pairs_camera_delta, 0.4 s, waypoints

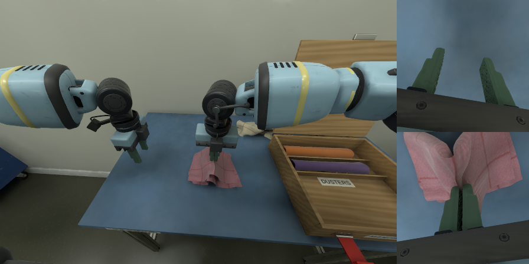R 51 82 436, 1 74 67, 99 7 -8, 2. L -195 72 450, 0 75 67, 8 -66 74, 46. Base. Head 5 42. Camera 449, 0 -74 -67

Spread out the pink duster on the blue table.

R: position x=+0 y=-42 z=-39 rotation rx=-0.1 ry=+0.0 rz=+0.0 grip=+2 | L: position x=+0 y=+0 z=+0 rotation rx=+0.0 ry=+0.0 rz=+0.1 | head pan=-0.1 tilt=+0.0
